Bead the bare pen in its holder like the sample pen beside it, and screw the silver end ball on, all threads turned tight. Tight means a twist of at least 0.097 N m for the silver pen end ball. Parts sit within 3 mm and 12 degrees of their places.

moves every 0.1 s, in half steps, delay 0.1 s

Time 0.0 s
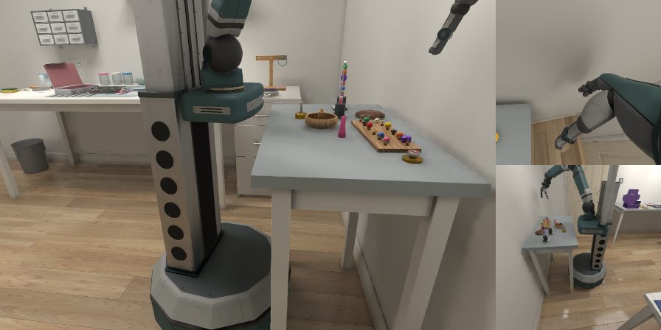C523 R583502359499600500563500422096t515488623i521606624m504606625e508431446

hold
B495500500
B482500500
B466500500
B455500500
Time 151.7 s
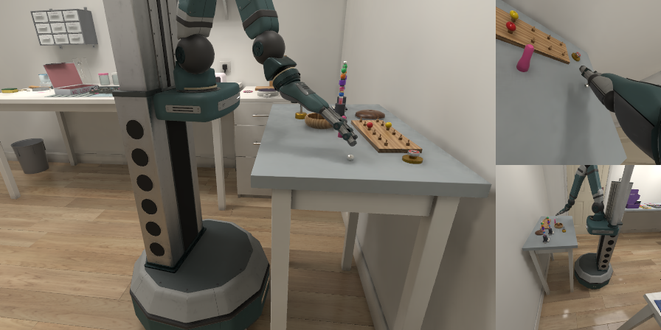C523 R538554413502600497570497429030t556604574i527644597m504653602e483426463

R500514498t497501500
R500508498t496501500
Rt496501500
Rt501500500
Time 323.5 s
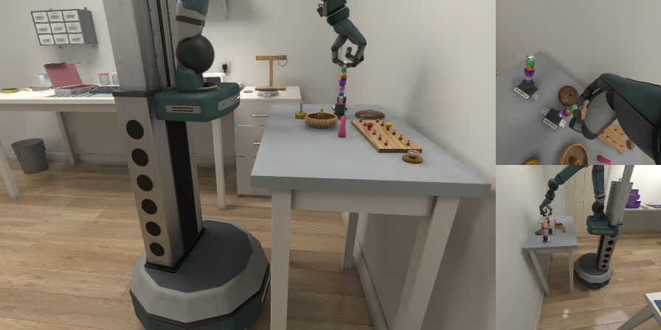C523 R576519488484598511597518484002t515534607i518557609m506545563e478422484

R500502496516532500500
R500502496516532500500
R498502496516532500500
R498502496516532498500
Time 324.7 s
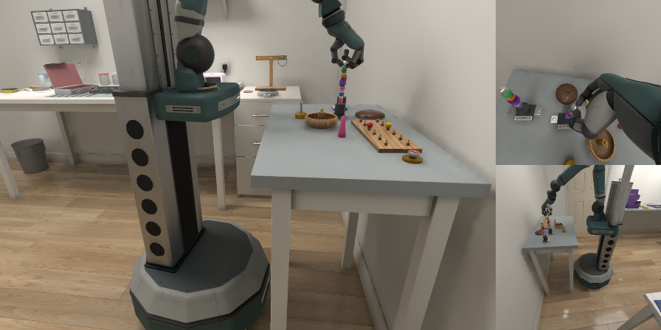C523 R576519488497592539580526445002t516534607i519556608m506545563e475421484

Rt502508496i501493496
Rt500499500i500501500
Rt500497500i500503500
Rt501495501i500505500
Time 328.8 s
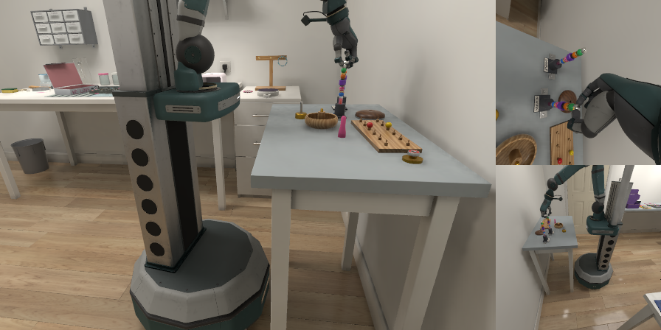C523 R577519487497592461579526555004t517532607i518558609m506544574e479422485

Rt502511493i503489492m500500497
Rt503518489i504484487
Ri502483487m500500497
Rt502519489i500480486m500500497
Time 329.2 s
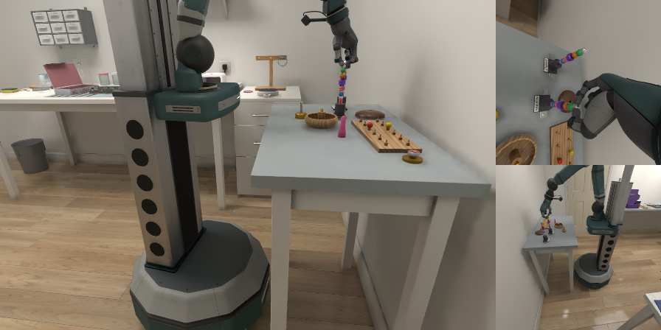C523 R577519487497592461579526555001t518534606i523557609m507544572e479422485

Rm500500497
R500498498506512499500m500500497
R500500498512524501500m500500497
R502500496514532500500
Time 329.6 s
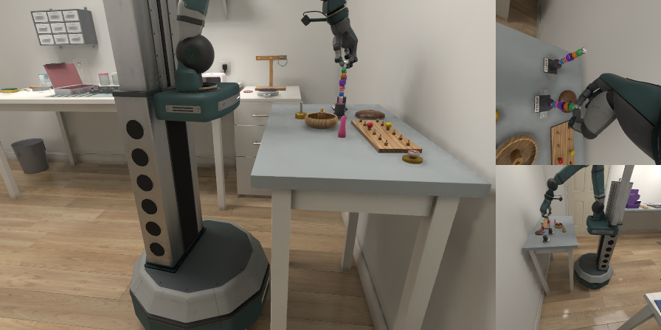C523 R577519487496593463581525553001t517534606i518557610m507544568e479422485

R502500496516532500500i505480484m500500497
R502500496516534500500
R500500496516534500500
R500500496516532500500m500501498
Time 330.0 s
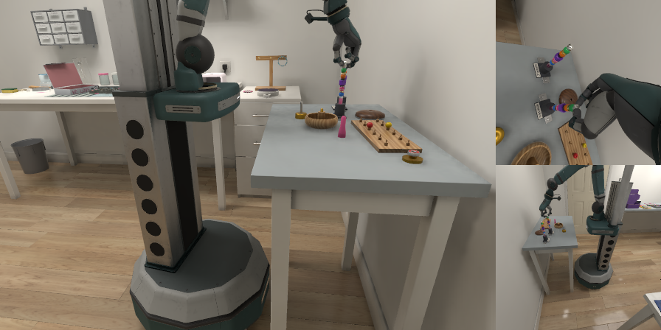C523 R577519487488596475591520535001t516534606i518557610m507544565e479422485

R500500496514532500500
R502500496516534500500
R502500496516534500500
R500500496516532500500
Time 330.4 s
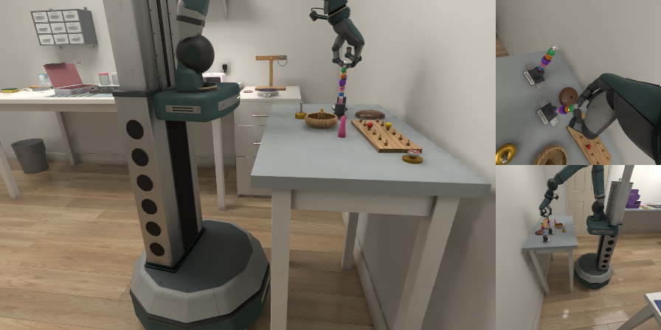C523 R576519488483598490597518514001t516534606i518557609m507545563e479422484

R500500496516532498500
R500500496516532498500
R500500496516532500500
R500500496516532500500
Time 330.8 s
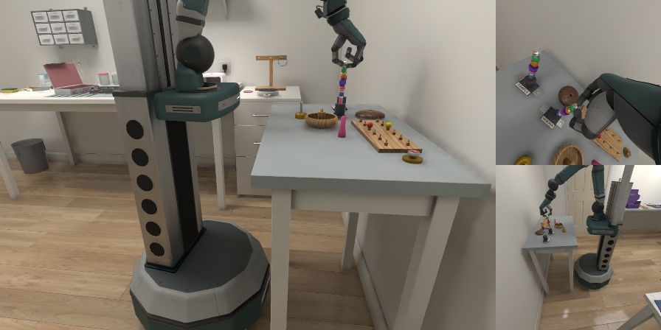C523 R576519488483598506598517492001t515534606i518557609m507545563e478422484

R500500496516532500500
R500500496516532500500
R500500496516532498500
R498498496516532498500
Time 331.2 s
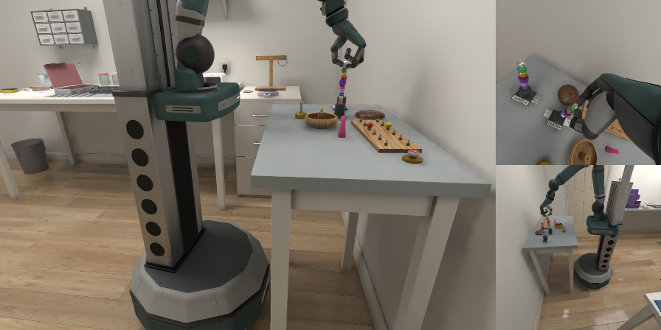C523 R576519488486597521594520471001t515535606i518556609m507545563e477422484

R498498496516532500500
R500498496516532500500
R500498496514532498500
R500496498510522499500t506519489i505481486
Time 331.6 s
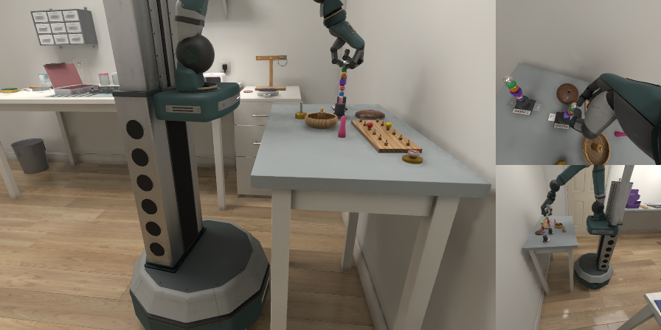C523 R576520488493594534584524452000t516536606i519554608m507545563e476422484

Rt503514492i503485490
R500500500500500500500t503513494i503486492
Rt502511495i502488493
R500500502500500500500t502509496i502490494m500500501
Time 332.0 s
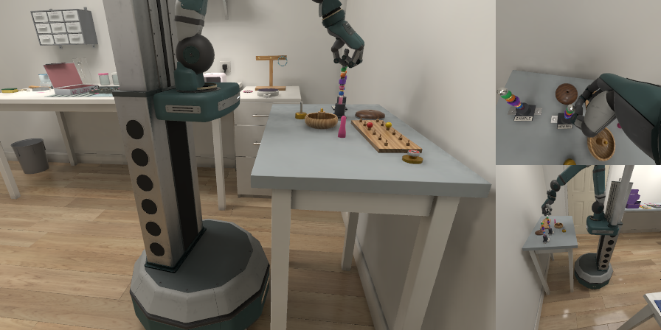C523 R576519488497592539579526445000t517541604i520550606m507545563e475421484

Rt502507497i502491495m500500502
Rt502504498i501494497m500499503
Rt502501500i501496499m500499504
Rt501501500m500500502
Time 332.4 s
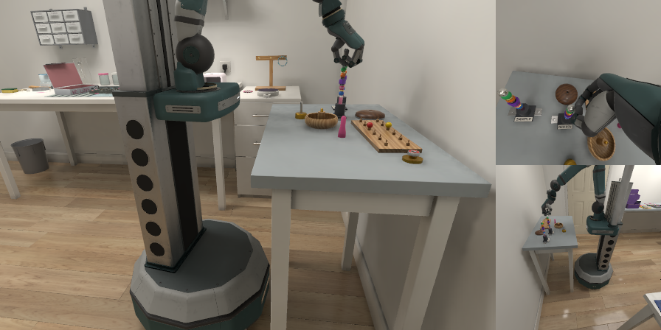C523 R576519488497592540579526444000t517541605i519550607m507544565e475421484

Rt501499500i500499499m500500503
Rt501494502i499507500m500500505
Rt501488501i498515500m500500506
Rt501487502i498516500m500500505
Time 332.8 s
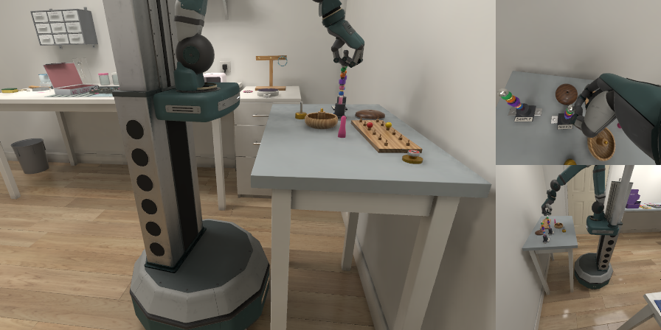C523 R576519488498592540579526444000t516540604i520552607m507544569e475421484

Rt501488502i498511500
Rt502489503
Rt500496501
Rt500499500
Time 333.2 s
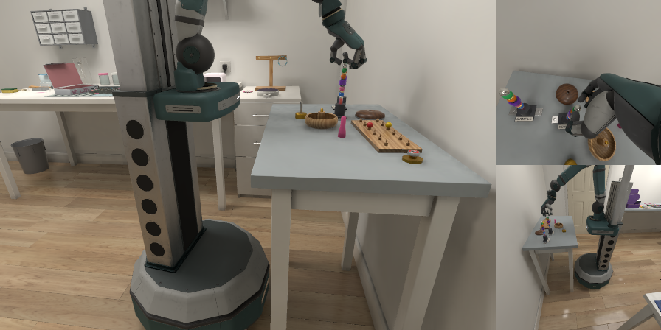C523 R576519488497592539579526445015t517526606i517568607m507544574e475421484

Rt500502499
R500500498
R500500500496490500500t500501500
R500502500488476501500
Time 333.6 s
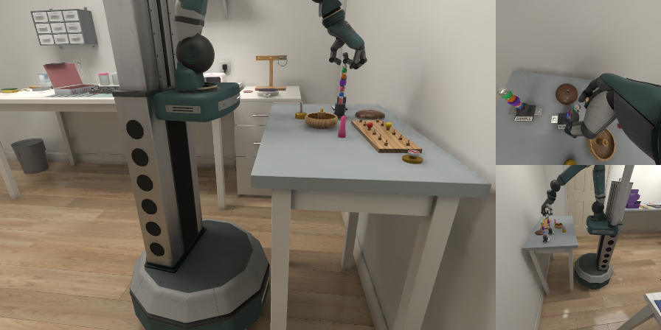C523 R576519488497592539580526445015t517525606i517568607m507544574e475421484

R502502502484468500500
R502500502484468500500
R502498502484468500500
R500498504484466500500
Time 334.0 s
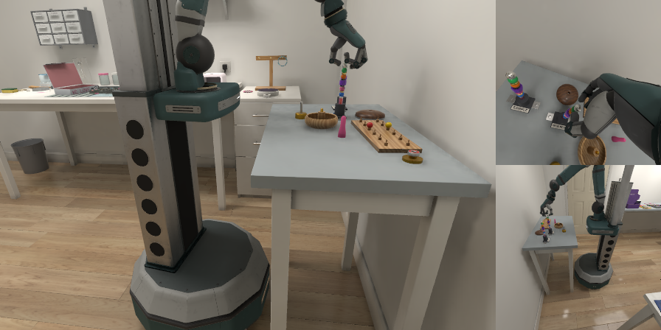C523 R576519488489596527590521462015t517525607i517568607m507544574e476422484

R500498504484466502500
R502500504484468502500
R502500502484468500500
R500500502484466500500
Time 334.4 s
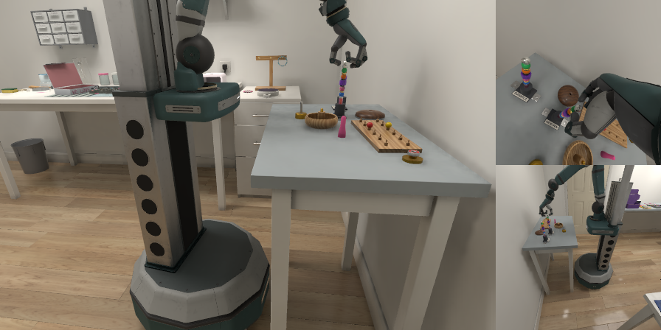C523 R576519488484598512597518483015t517525607i517568607m507544574e478422484

R500498504484466500500
R500500504484466500500
R500500504484468500500
R500500504484468500500
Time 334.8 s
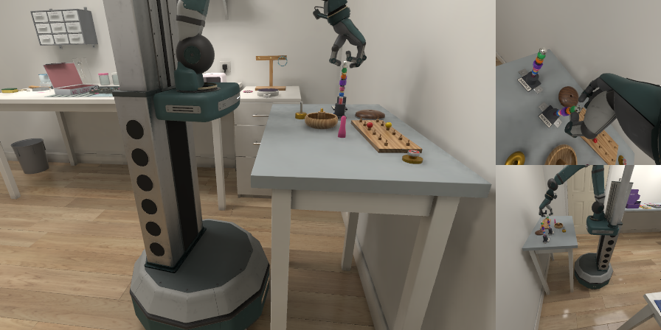C523 R576519487483598496598517506015t517525607i517568607m507544574e478422484

R500500504484466500500
R500498504484466500500
R500498504484466500500
R500500504484466500500
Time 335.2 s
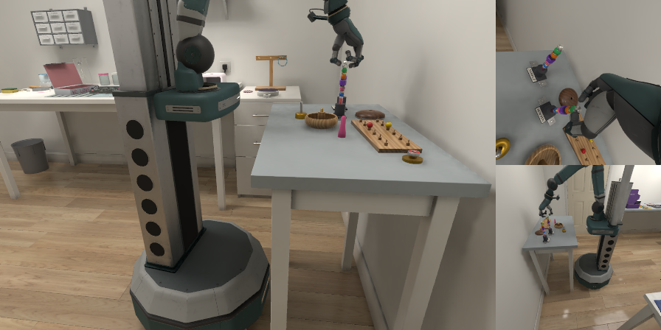C523 R577519488486597480594519528015t517525607i517568607m507544574e479422485

R500502504484466500500
R500500502484466500500
R500500502488476499500
hold
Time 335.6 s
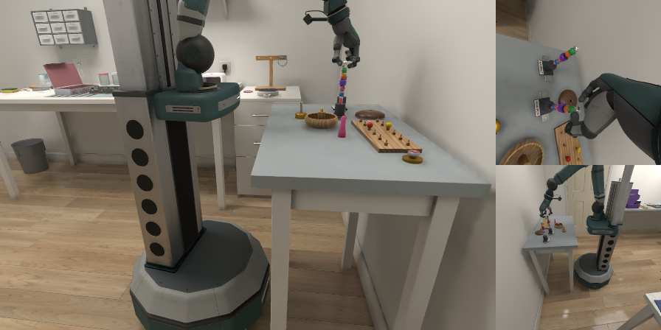C523 R577519488493594466585523548015t517525607i517568607m507544574e479422485

hold
R498500500500500500500
R500500496
R501498492500502500500
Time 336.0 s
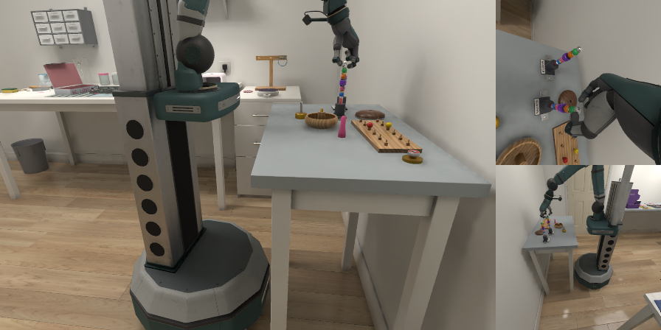C523 R577519488494594465583524550015t517525607i517568607m507544574e479422485

hold
R500500498
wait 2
Rt500505500i500495500
hold
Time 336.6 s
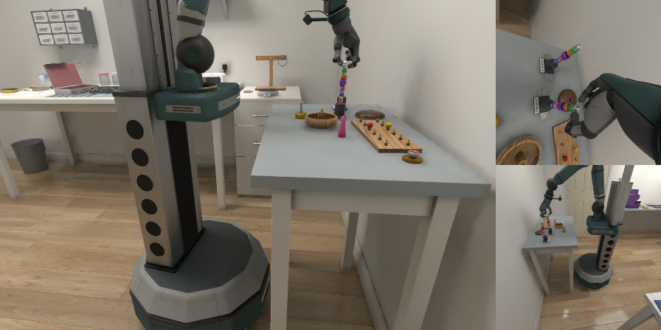C523 R577519487494594465584524549015t517525607i517568607m507544574e479422485

hold
Rt500502500i500495500
hold
Rt500502500i500495500
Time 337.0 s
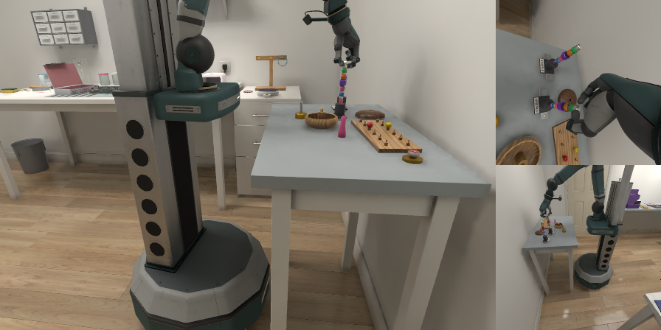C523 R577519487494594465584524549008t517530607i518563608m507544574e479422485

Rt500503500i500495500
Rt500503500i500495500
Rt500501500i500497500
Rt501506496i501494496m500500499
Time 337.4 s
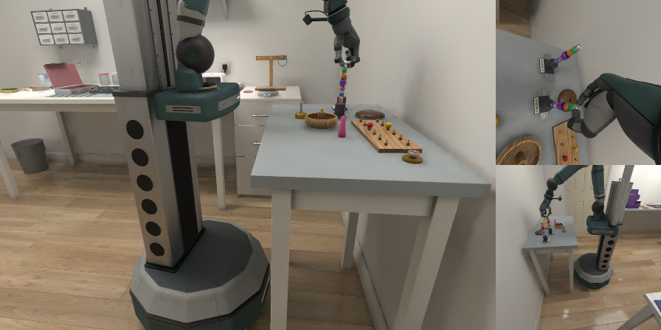C523 R577519487494594465584524549003t517532607i518557608m507544574e479422485

Rt502513492i503488491m500500497
Rt502519488i504483487
Ri504483488m500500497
Rt502520489i504481487m500500497
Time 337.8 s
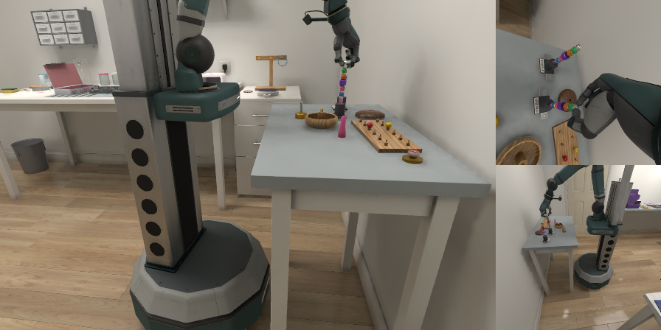C523 R577519487494594465584524549002t518533606i518557608m507544571e479422485

R500500498502502500500m500500497
R498500500506514501500m500500497
R498500502512526501500
R498500502516534500500m500500497
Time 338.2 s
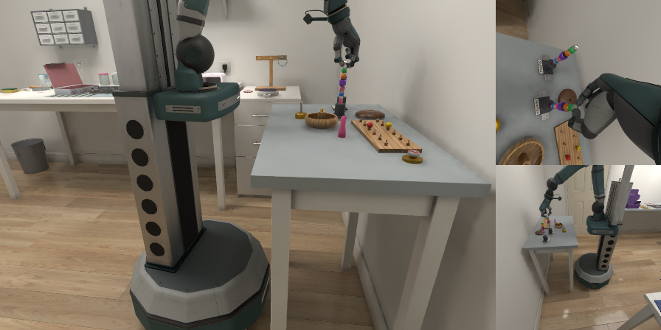C523 R577519487491595469587523544002t517534607i519557608m507544567e479422485

R498500502516536500500
R500502500516534500500t503519488m500500497
R502502498516534500500t503518489i504482487
R500502498516536500500t503515492i503485490m500501498
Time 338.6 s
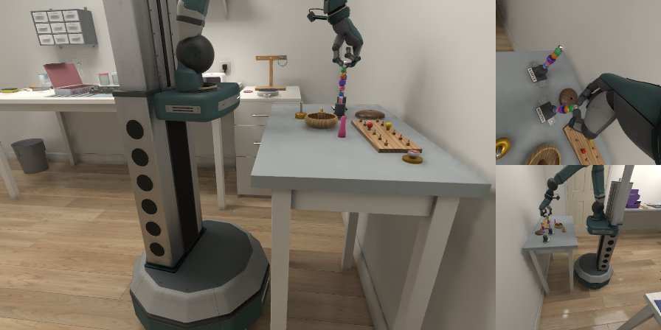C523 R576519488485598484596518523002t516534607i519557609m507544564e479422485

R500500496516536500500t504516490i503483488
R500500496516536500500t505518489i504481487
R502502496516536500500t505519488i504481486
R500502496516534500500
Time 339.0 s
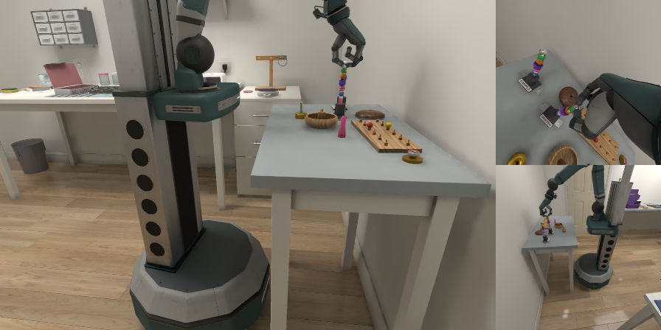C523 R576519488483598501598517499002t515534607i519557609m507545563e478422484

R500502496516534500500t506519488
R500502496516536500500
R500502496516536500500
R500502496516534500500
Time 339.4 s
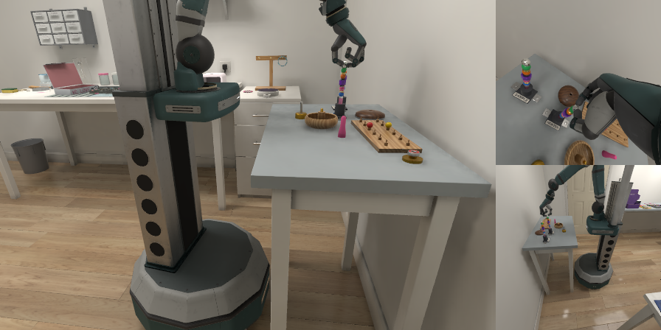C523 R576519488485597517595519476002t514534607i519557608m507545563e477422484

R500502496516534500500
R498502496516534500500
R498502496516532498500
R500502498510522499500
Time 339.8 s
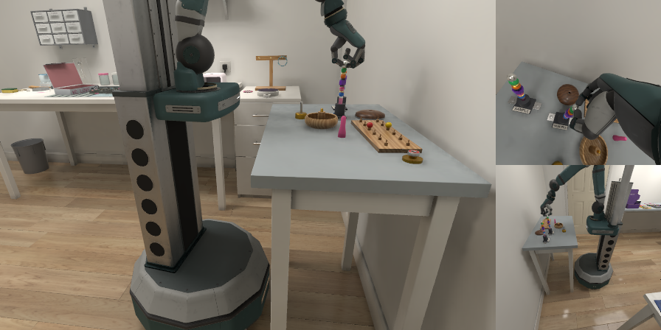C523 R576519488491595532587523456002t514534607i519557608m507545563e476422484

hold
hold
hold
hold
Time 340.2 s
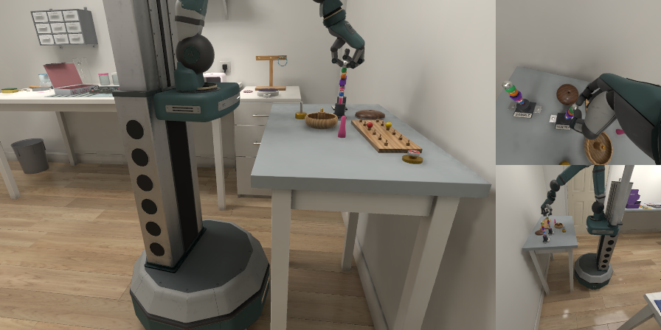C523 R576519488494593535584524451002t515534607i519557608m507545563e476422484

Rt508520487i504482487
Rt507517490i503484490
Rt503508496i501493496
Rt499499500i500501500
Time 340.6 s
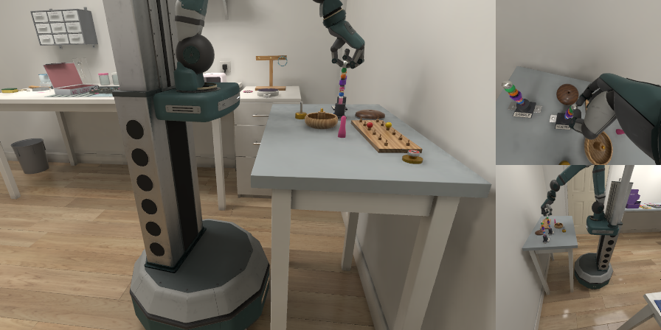C523 R576519488494593535584524451002t516534607i519556608m507545563e476422484

Rt499497500i500503500
Rt500495501i500505500
Rt500491500i499511500m500499504
Rt502495499i499508500m500499506
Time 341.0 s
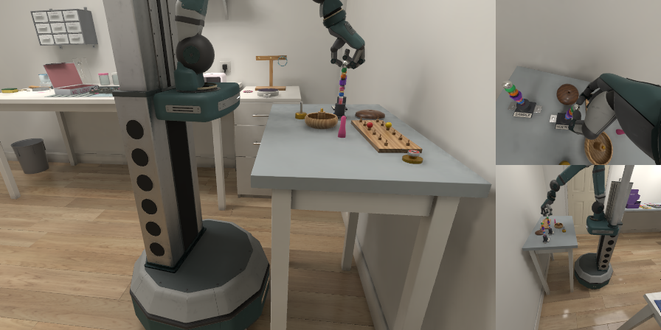C523 R576519488494593535584524451007t515530607i518560608m507545563e476422484

Rt502498499m500500506
Rm499500506
R500498500494490501500t501501500m499500505
R500498500488476501500m500499504
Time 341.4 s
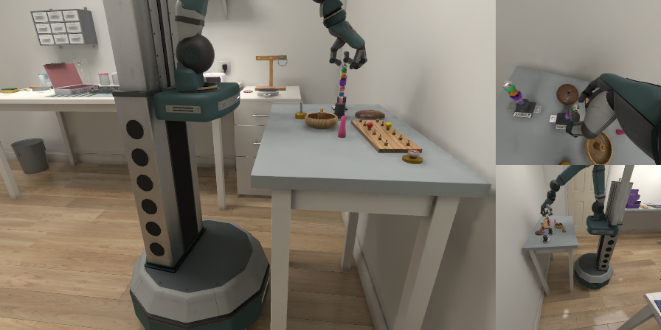C523 R576519488493594534584524452014t516526606i518567608m506544571e476422484

R502500502484470500500
R502500502484468500500
R500500502484468502500m500500501
R500500502484468502500
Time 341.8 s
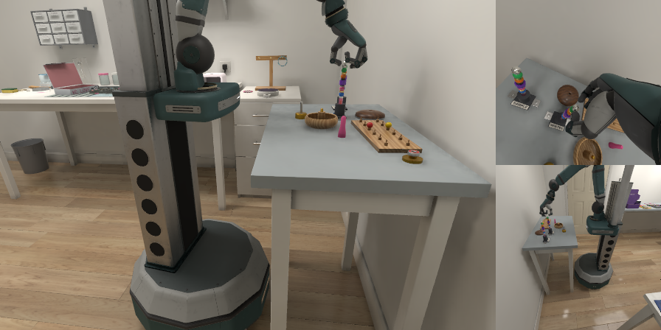C523 R577519488487597522593520469013t517527607i518567608m507543574e477422484

R500500504484468500500
R500498504486468500500
R500498502486468500500
R502500502484468500500
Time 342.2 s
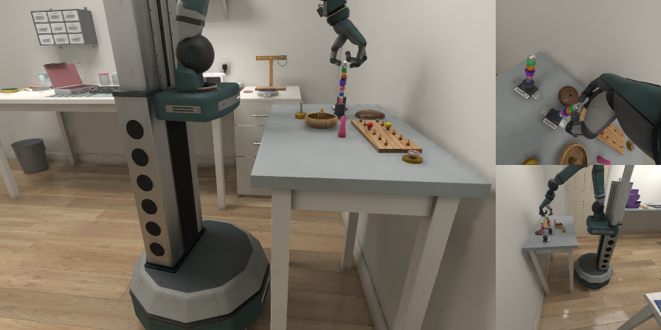C523 R576519488483598507598518490013t517527607i518567608m506543574e478422484

R502500504484468500500
R500500504484468500500
R500500504484468500500
R500500502486468500500
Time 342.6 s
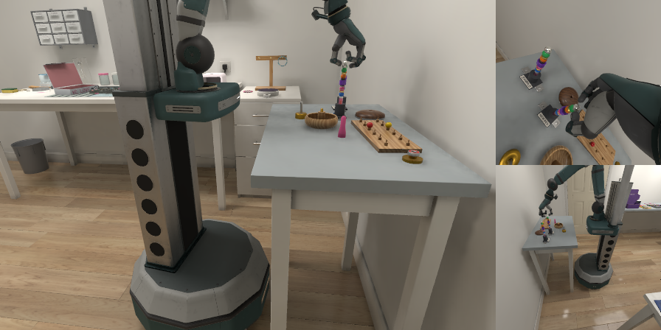C523 R577519488483598491598518512013t517527607i518567608m506543574e479422484

R500500502484468500500
R498498504484468500500
R498500504486468500500
R500500502486468500500
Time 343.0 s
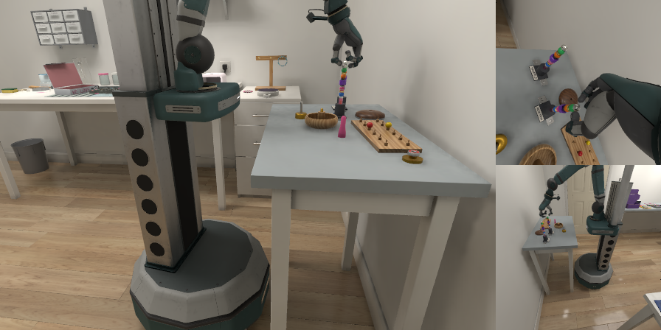C523 R577519488488596477592520533013t517527607i518567608m506543574e479422485

R500500502490478501500
R500500502496492500500
hold
hold
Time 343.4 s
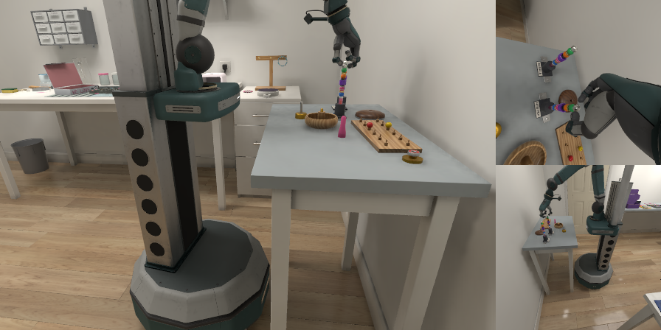C523 R577519488491595469587522543013t517527607i518567608m506543574e479422485

Rt501503500i500496500
Rt501505500i501495500
Ri501495500
R498500500i500495500
Ri500495500
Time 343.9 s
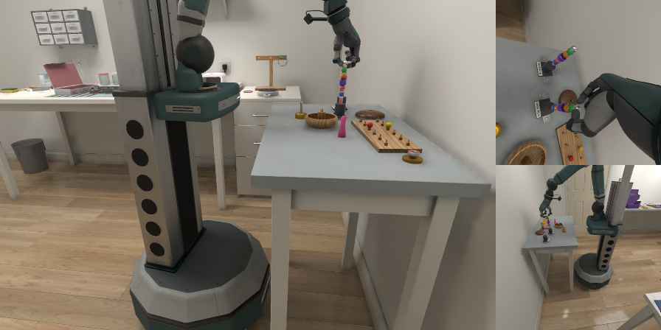C523 R577519488491595470587522543006t518531607i518562608m506543574e479422485

Rt500501500i500495500
Rt500502500i501495500
Rt500504500i501495500
Rt500505497i501494497m500500499
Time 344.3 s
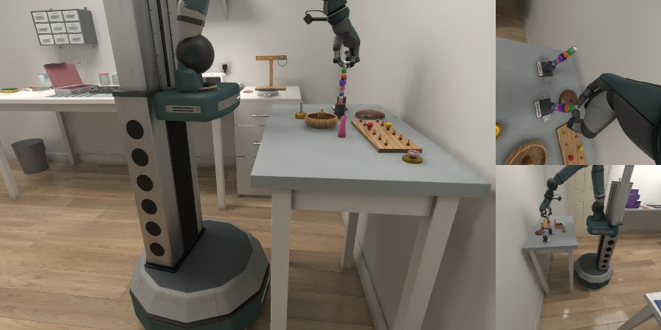C523 R577519488491595470587522543003t518532607i519557609m506543574e479422485

Rt501513492i502488491m500500497
Rt502520487i504481485
R500500500t502521487m500500497
Rt502522486i500480485m500500497
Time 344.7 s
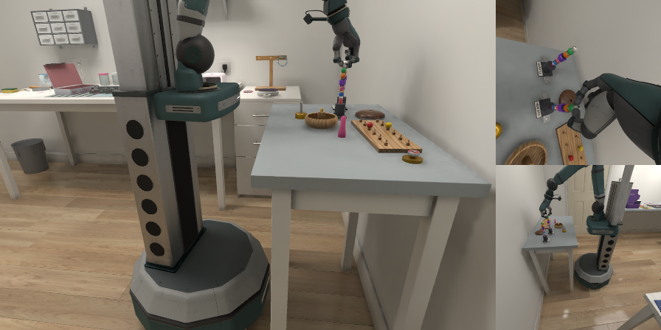C523 R577519488491595470587522543001t518533607i522557608m506543572e479422485

Rt503522486m500500497
Rm500500497
Rm500500497
Rt503518489i503483488m500500497
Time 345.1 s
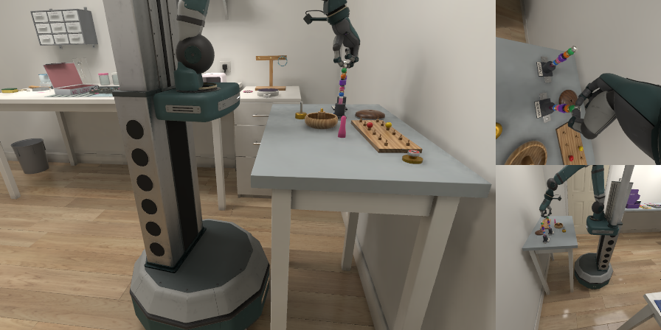C523 R577519488491595470587522543002t517533607i519557609m506543568e479422485

R500500498506510499500t502514492i502486491m500500497
R500500498512524501500t502511494i501489493m500500497
R500500496516532500500
R502500496516534500500t503512493i503488492m500501498
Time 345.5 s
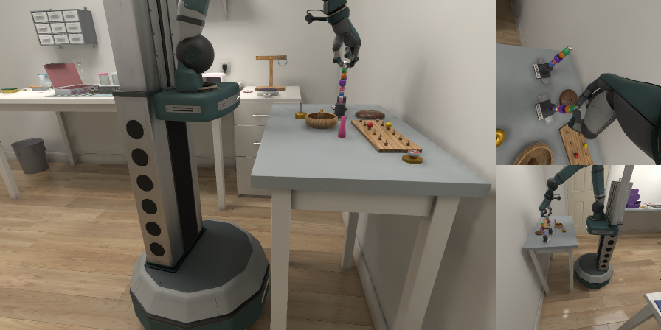C523 R577519488488596476592520534002t516533607i518557609m506543564e479422485

R500500496516534500500t504515492i503486491
R500500496516534500500t505517490i504484489m500501499
R500500496516534500500t505519488i504482487
R500500496516534500500t505521487i504480486
